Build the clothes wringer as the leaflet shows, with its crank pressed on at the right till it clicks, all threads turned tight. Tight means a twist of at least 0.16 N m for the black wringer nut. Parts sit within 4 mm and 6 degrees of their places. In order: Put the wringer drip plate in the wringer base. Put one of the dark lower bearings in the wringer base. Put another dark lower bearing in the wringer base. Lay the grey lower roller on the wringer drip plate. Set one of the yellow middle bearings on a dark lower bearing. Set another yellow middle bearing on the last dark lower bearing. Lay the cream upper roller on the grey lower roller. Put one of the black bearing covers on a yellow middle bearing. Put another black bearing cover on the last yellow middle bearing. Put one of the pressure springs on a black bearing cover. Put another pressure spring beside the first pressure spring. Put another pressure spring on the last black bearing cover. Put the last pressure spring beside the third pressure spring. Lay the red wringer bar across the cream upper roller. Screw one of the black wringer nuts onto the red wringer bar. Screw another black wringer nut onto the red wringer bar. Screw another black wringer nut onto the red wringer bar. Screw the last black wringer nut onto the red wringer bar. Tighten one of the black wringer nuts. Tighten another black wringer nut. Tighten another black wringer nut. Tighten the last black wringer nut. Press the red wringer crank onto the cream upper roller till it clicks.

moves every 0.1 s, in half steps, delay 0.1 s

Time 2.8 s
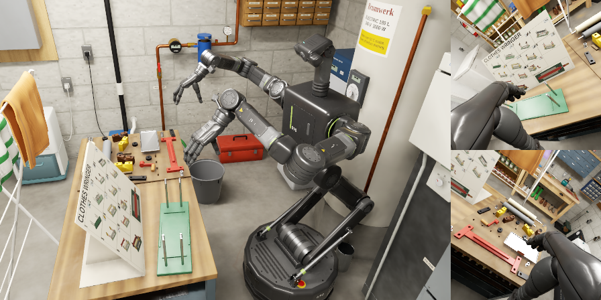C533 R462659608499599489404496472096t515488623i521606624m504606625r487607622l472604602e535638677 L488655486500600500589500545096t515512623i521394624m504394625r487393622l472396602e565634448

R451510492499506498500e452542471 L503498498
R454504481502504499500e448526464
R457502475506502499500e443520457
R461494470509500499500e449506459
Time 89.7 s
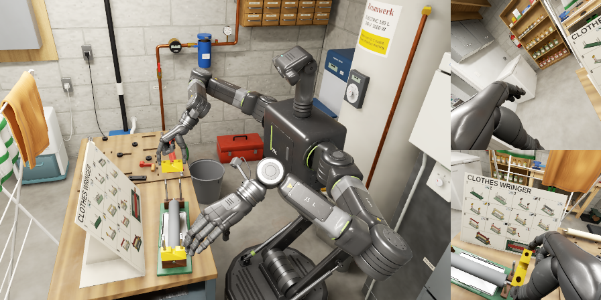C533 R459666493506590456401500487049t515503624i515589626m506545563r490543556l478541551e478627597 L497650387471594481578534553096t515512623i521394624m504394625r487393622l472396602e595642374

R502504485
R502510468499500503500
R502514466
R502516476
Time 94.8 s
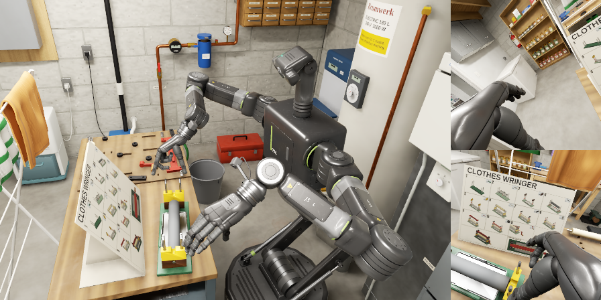C533 R457674489504590457401498487079t515490624i521604625m504564617r490540566l479539559e475631592 L497650387471594481578534553096t515512623i521394624m504394625r487393622l472396602e595642374

Rm501517500
Rm500509500
hold
hold
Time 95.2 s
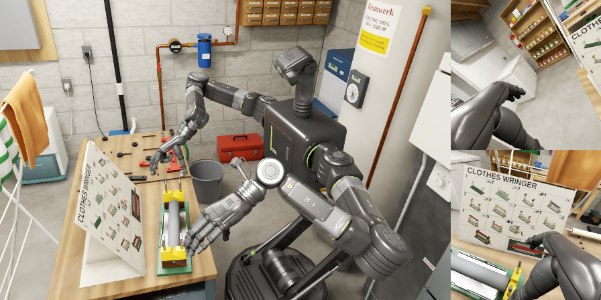C533 R457674489504590457401498487096t515488623i524606624m506604626r490540566l479539559e475631592 L497650387471594481578534553096t515512623i521394624m504394625r487393622l472396602e595642374

R491490508501502502500t500507501i500497501m500498499
R478484518502502503500t500513501i500492501m500492499
R466490528504502507500t500515501i500489501m500489500
R456504536505500509500t500513500i500488500m500488500
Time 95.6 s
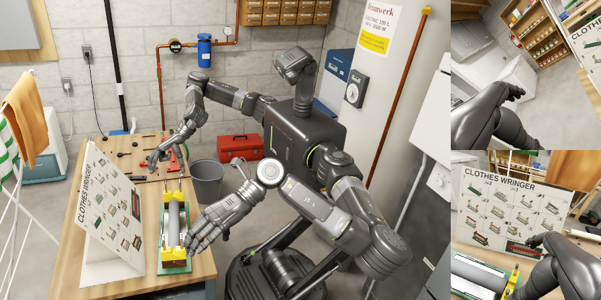C533 R455672490503591458401497488093t515495624i524602625m506603625r490540566l479539559e476630593 L497650387471594481578534553096t515512623i521394624m504394625r487393622l472396602e595642374

R440516548506500510500t500512500i500489500m500488500e516510535
R424520560507502512500t500507500i500488500m500488500e521510541
R415520568509502515500t500507500i500498500m500498500
R413522569509502515500t500510500i500498500m500498500r500500499l500500499
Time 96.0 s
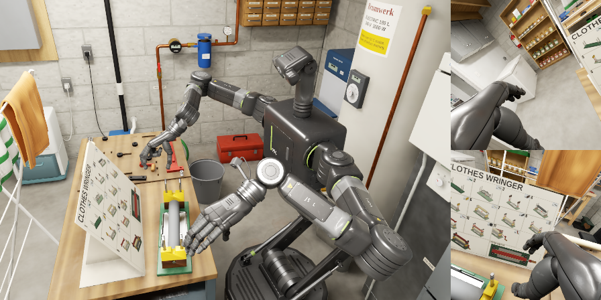C533 R442675499496592462401491488062t515510624i524587625m506587625r490540566l479539559e479632600 L497650387471594481578534553096t515512623i521394624m504394625r487393622l472396602e595642374

R411524569510502517500t500501500i500497500m500496500r499500500l500500501
R412524568510502517500t500502500i500496500m500496500l501500500
R412524568510502517500t500496500i500499500m500499500r500500501l500500501e511512519
R412524568509502515500i500498500m500499500e510512517
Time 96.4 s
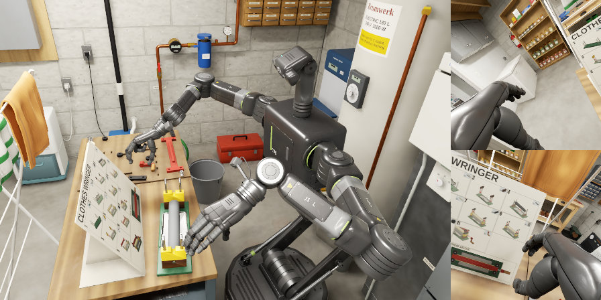C533 R424680513485594469403481488054t515515624i524583626m506583625r490540566l479539560e482636606 L497650387471594481578534553096t515512623i521394624m504394625r487393622l472396602e595642374

R414522566508500516500e506514510
R413522569509500518500e504514507
R413522569509500518500e501510502
R412524568509500518500
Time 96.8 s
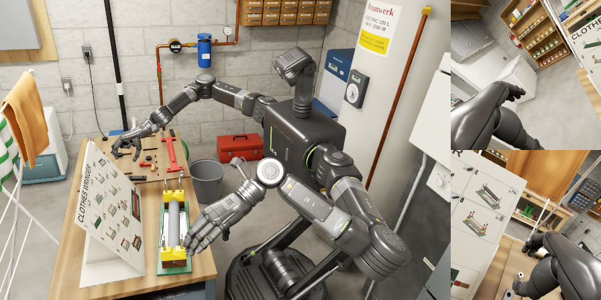C533 R405686527474593475405471487054t515513624i524582626m506582625r490540566l478539560e484639609 L497650387471594481578535552096t515512623i521394624m504394625r487393622l472396602e595642374

R412524568509500518500
R412524568509500518500
R412524568509498518500
R412524568509498518500
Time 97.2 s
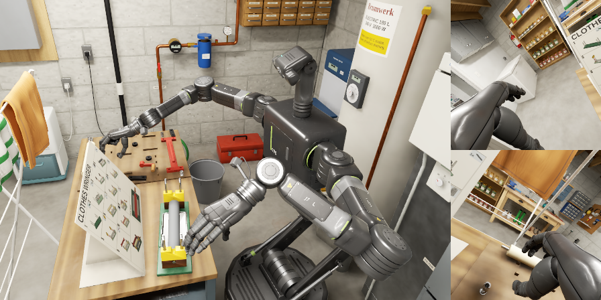C533 R383692544462591482410459484054t515512624i524581626m506582625r490540566l478539560e482643606 L497650387472594481578534552096t515512623i521394624m504394625r487393622l472396602e595642374

R415522564508498516500
R420520561508498516500
R434516550506500513500
R454510535503500510500
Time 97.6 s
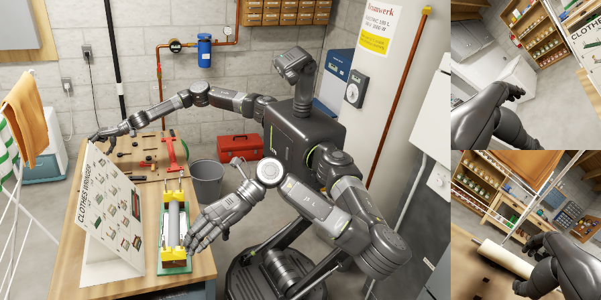C533 R367696555453587486415451480054t515512624i524581626m506582625r490540566l478539560e478645600 L497650387472594481578534552096t515512623i521394624m504394625r487393622l472396602e595642374

R475502517501500506500
hold
hold
hold
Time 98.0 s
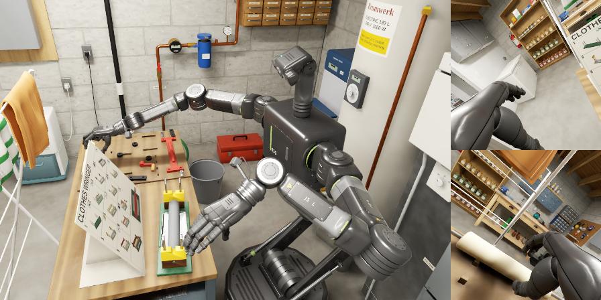C533 R360698560450585487417448479054t515512624i524581626m506582625r490540566l478539560e476647595 L497650387472594481578534552096t515512623i521394624m504394625r487393622l472396602e595642374

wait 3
R502496499
hold
hold
R502496499
hold
hold
R495512499
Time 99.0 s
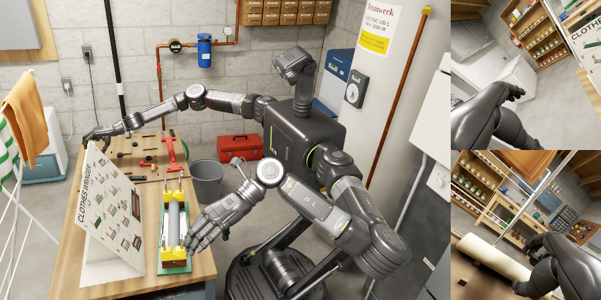C533 R360698560449585487417448479054t515512624i524581626m506582625r490540566l478539560e475647595 L497650387472594481578534552096t515512623i521394624m504394625r487393622l472396602e595642374

R486528497500498500500
R480538494
R478534495t500503500i500497500m500497500
R482530494t500505500i500495500m500495500
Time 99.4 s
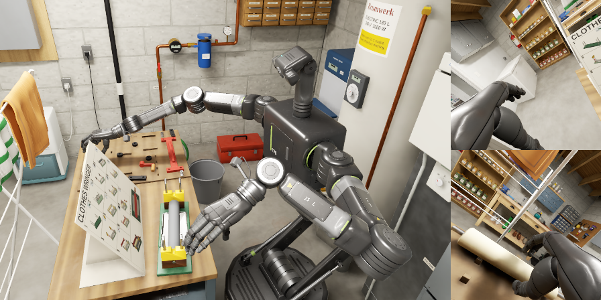C533 R358703559450585487417448478054t515512624i524581626m506582625r490540566l478539560e473648588 L497650387472594481578534552096t515512623i521394624m504394625r487393622l472396602e595642374

R486522497i500495500
R493510497t500504500i500495500m500495500
R497502499t500504500i500495500m500495500
Rt500504500i500495500m500495500
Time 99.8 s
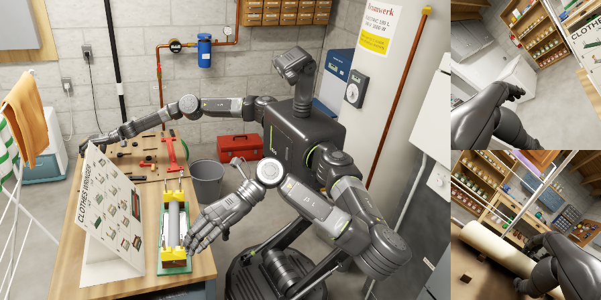C533 R354708558450585487418448478044t515517624i524576626m506577625r490540566l478539560e470652578 L497650387472594481578534552096t515512623i521394624m504394625r487393622l472396602e595642374

Rt500504500i500494500m500495500
Rt500504500i500499500m501500500
Rt500504500
Rt501509498i499494498m500495498r500500499l501500499
Rt501519495i499487497m499488496r500500497l501500497
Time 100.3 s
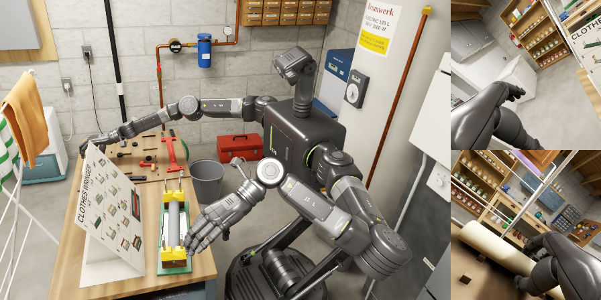C533 R354708558450585487417448478036t515522625i524573626m507574625r490540566l479539560e470652577 L497650387471594481578534553096t515512623i521394624m504394625r487393622l472396602e595642374

Rt502527492i498483496m499484495
Rr500500497
Rt503527492i498484496r500500497l501500497
R505484501r500500497
R507462500r500500497
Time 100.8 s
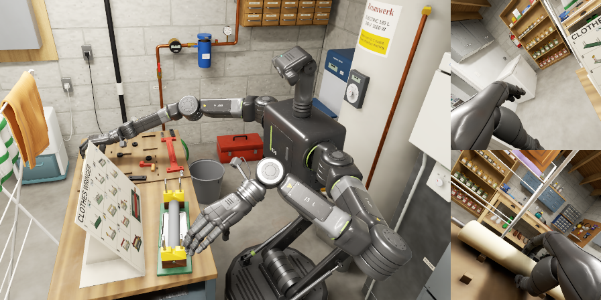C533 R354708558450585487417448478034t515523624i523572625m506572625r490540562l479539556e470652578 L497650387472594481578534553096t515512623i521394624m504394625r487393622l472396602e595642374

R517438497r500500497l500500498
R536420490499500498500
R557410482500500496500t502528491m500488496r500501497l500500498e531436586
R570406476501500495500e536434579
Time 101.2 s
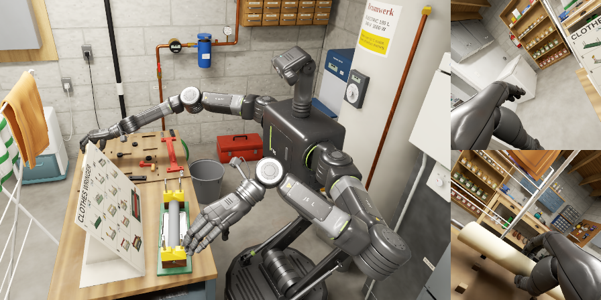C533 R357699558450586487417449478034t515522625i523571625m506571625r491540559l479539554e472644587 L496650387472594481578534552096t515512623i521394624m504394625r487393622l472396602e595642374

R575408473503502493500
R577410472502502492500r499501499l500501499
R575412473502500492500
R579416473502500492500
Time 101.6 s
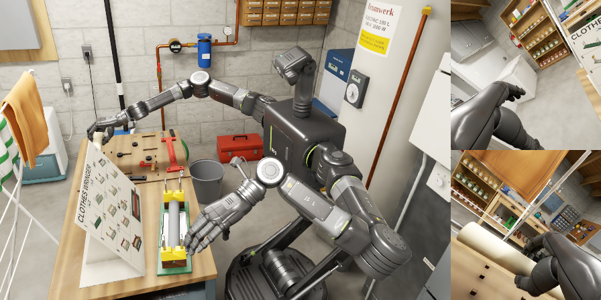C533 R371681553454588489415452479034t515522624i523570625m507571625r490541557l479540552e480632602 L497650387472594481578534552096t515512623i521394624m504394625r487393622l472396602e595642374

R586424471501502490500t503529491r500502499l500501499
R594436466501502490500
R596452465501502490500
R591470468501502490500
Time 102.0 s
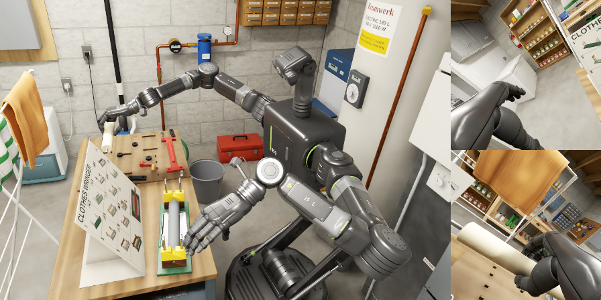C533 R388666547459591490412458479034t515522624i523570625m507571625r490542556l478541551e488625611 L497650387472594481578534552096t515512623i521394624m504394625r487393622l472396602e595642374

R578484474501502490500
R557494479502502492500
R549498480
R559498474500502493500
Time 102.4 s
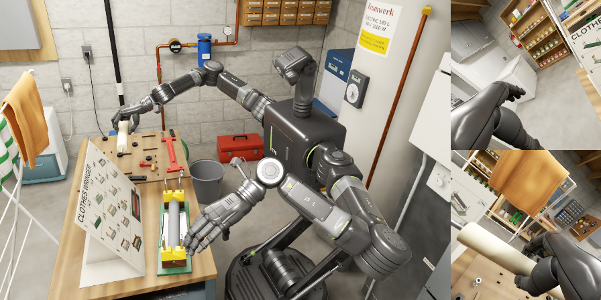C533 R405663541464593493409463480034t515522624i523570625m507571625r490543556l478541551e492625615 L497650387472594481578534552096t515512623i521394624m504394625r487393622l472396602e595642374

R574500460501502490500
R583500445503502489500e490476480
R583500428503502489500e480466463
R576500416503502489500e469460446
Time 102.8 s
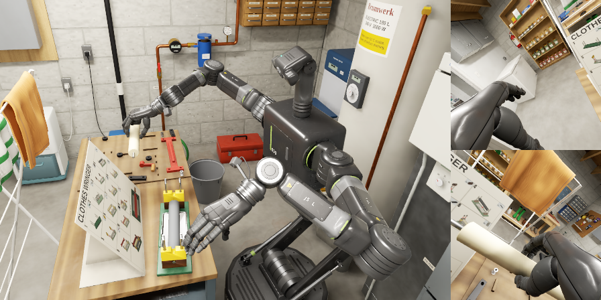C533 R418664534469595494407468481034t515522624i523570625m507571625r490543556l478541551e491623613 L497650387472594481578534552096t515512623i521394624m504394625r487393622l472396602e595642374

R568504407502502487500e462460430
R558502404502502487500e460458415
R553502402503502489500e462458404
R552500398503502489500e465460397
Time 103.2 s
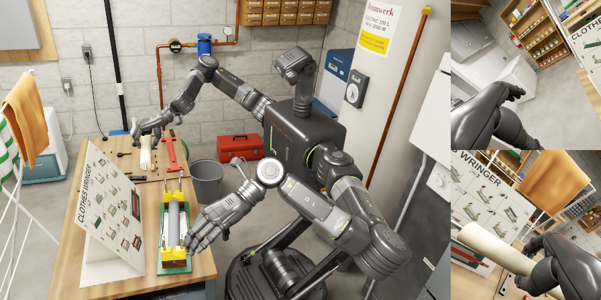C533 R432666516477597496405477482034t515522624i523570625m507571625r490543556l478541551e484615600 L497650387472594481578534553096t515512623i521394624m504394625r487393622l472396602e595642374

R553502399503502489500e470468394
R553502399501502490500e477474392
R553502402500504488500e484480393
R553500402500504488500e490484391
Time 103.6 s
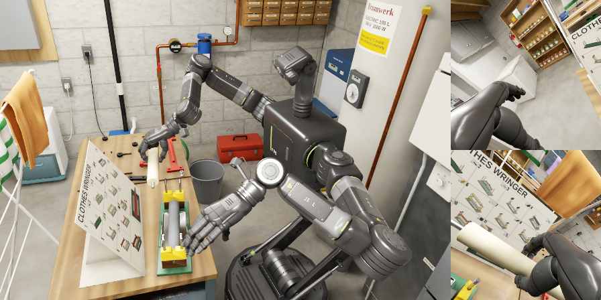C533 R443667495484599498403484483034t515522624i523570625m507571625r490543556l478541551e478608578 L497650387472594481578534553096t515512623i521394624m504394625r487393622l472396602e595642374

R553500402501502490500e496488390
R552500401501502490500e502492391
R551504403501502490500e505502394
R549502407501502490500e511504399
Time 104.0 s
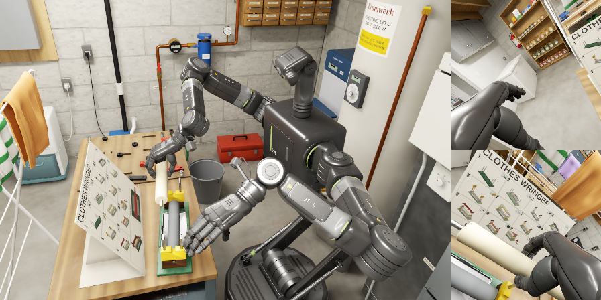C533 R454668474492600500401492485034t515522624i523570625m507571625r490543556l478541551e477605556 L497650387471594481578534553096t515512623i521394624m504394625r487393622l472396602e595642374

R544500419499502491500e514506412
R534498437499502494500t504529491i499486497m499488496l500501500e515504432
R524496459500500496500
R511496484
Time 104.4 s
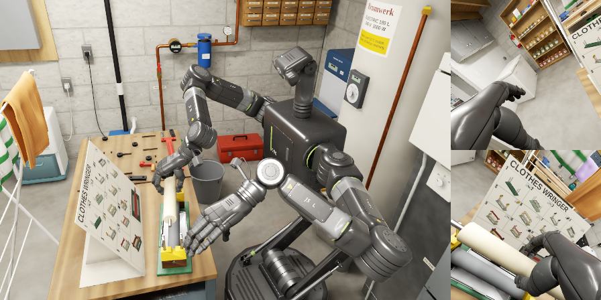C533 R463670456498600501401498487034t515522624i523571625m506571625r490543556l478541551e479606538 L497650387471594481578534553096t515512623i521394624m504394625r487393622l472396602e595642374

R503496498499500498500
hold
hold
hold
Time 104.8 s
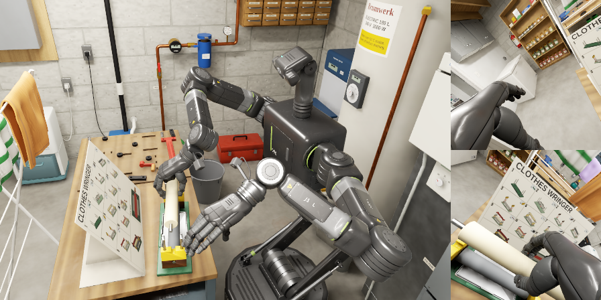C533 R465670454500600501401500487034t516522624i524571626m506571625r490543556l478542551e480607535 L497650387471594481578534552096t515512623i521394624m504394625r487393622l472396602e595642374

hold
R500494504
R500494507
hold
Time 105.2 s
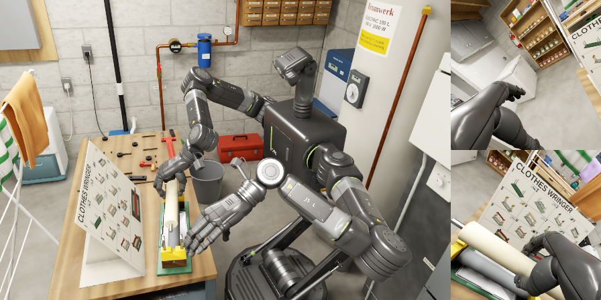C533 R465670454500600501401500487034t516522624i524571626m506571625r490543556l478542551e480607535 L497650387471594481578534553096t515512623i521394624m504394625r487393622l472396602e595642374

hold
hold
R501514502496500500500
R500534504493498500500
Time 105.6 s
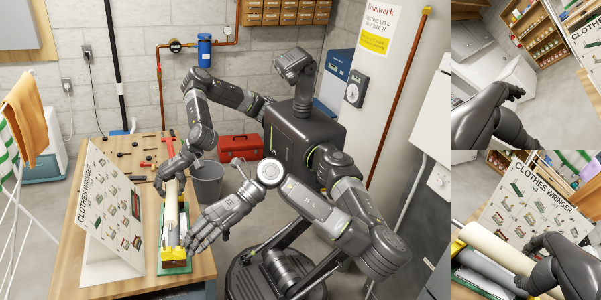C533 R464670454500600501401500487034t516522624i524571626m506571625r490543556l478542551e480607535 L497650387471594481578534553096t515512623i521394624m504394625r487393622l472396602e595642374

R500558504t502528491i499485496
R500566504
R502572503e491534485
R502566503e492534484
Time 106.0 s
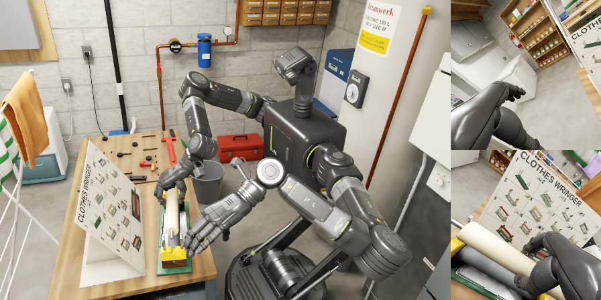C533 R464683454500600498401500486034t516522624i524571626m506571625r490543556l478542551e476614535 L497650387472594481578534553096t515512623i521394624m504394625r487393622l472396602e595642374

R503550501e494526490
R501534502e497520488
R499520503e499510494
R502518503e498510497
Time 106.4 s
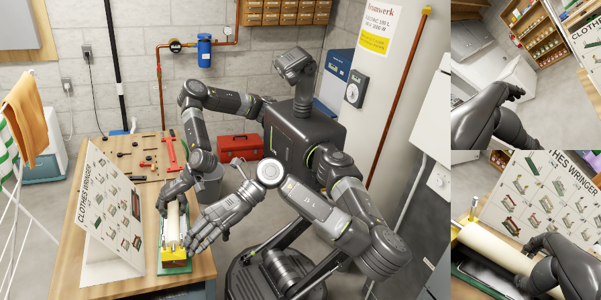C533 R464693454500600498401500486034t516522624i525571626m506571625r490543556l478542551e476618533 L497650387471594481578535553096t515512623i521394624m504394625r487393622l472396602e595642374

hold
R502498503
hold
hold
R501496502t501515496i499493498m500494498
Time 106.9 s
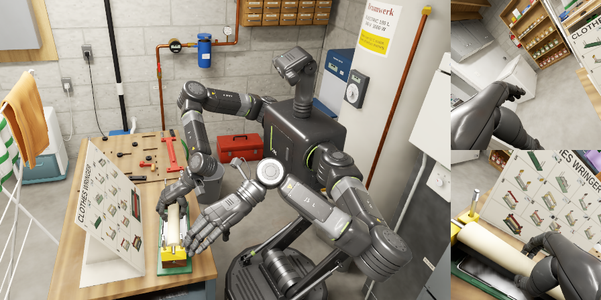C533 R464696454500600498401500486034t516522624i525571626m506571625r490543556l478542551e475620533 L497650387471594481578534553096t515512623i521394624m504394625r487393622l472396602e595642374

Rt501500500i500499500m500499500
Rt500499500i500501500m500501500
Rt500499500i500502500m500502500
Rt500499500i500502500m500502500
R500496504t500498500i500503500m500503500
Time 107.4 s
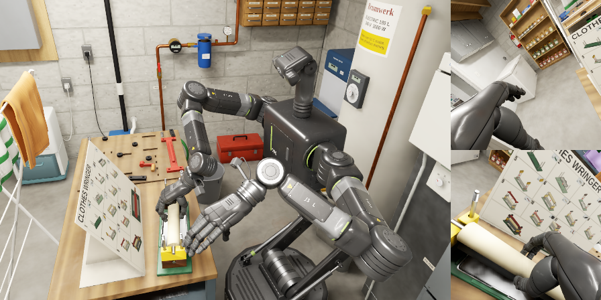C533 R464696454500600498401500486038t516520625i525573626m506573625r490543556l478542551e475620532 L497650387471594481578534553096t515512623i521394624m504394625r487393622l472396602e595642374

R500484504t500492500i500507500m500508500r500500503l501498502
R502472503i499508500m500508500r500499504l500499503
R502470503r500498507l501498506
R502476503m500502500l500499503
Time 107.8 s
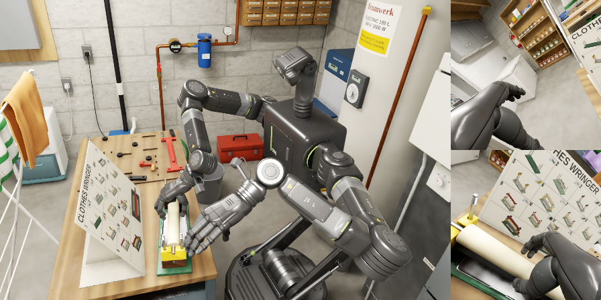C533 R464693454500600498401500486051t516514625i524579626m506580626r490542558l478541553e476618533 L497650387471594481578534553096t515512623i521394624m504394625r487393622l472396602e595642374

R500486504r500501503
Rr500500502l500500502
Rr500500502
Rt499500500
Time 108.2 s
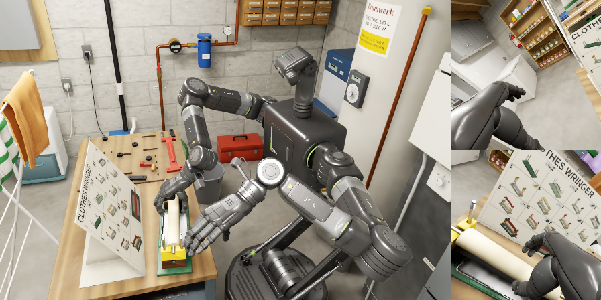C533 R464690454500600498401500486055t516512625i524582626m506582626r490542563l478540556e476617534 L497650387471594481578534553096t515512623i521394624m504394625r487393622l472396602e595642374

R501496502r500499501l500500502
Ri500501500m500499500
Rt500495501i498507501m499489495r500500501
Rt500486500i495516500m499470479
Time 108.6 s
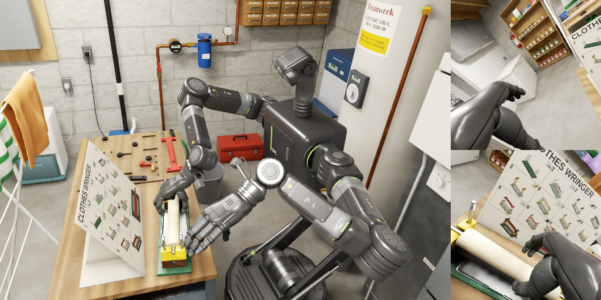C533 R464690454500600498401500486055t515512625i524582626m506581625r490540565l478540559e476617534 L497650387471594481578534553096t515512623i521394624m504394625r487393622l472396602e595642374

Rt500480499i493520498m499465460r500500501l501500500
Rt500481498i493516497m500475457l501499500
Ri498509498m500491474
Ri498503499m501499489
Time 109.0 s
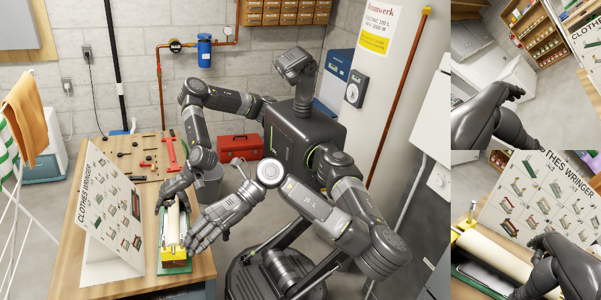C533 R464690454500600498401500486069t515490624i516604624m505544582r490540566l479539559e476617534 L497650387471594481578534553096t515512623i521394624m504394625r487393622l472396602e595642374

Rm501500495
Ri499500500
R499492514t500510501i499495501
R496482535t500516502i500490502
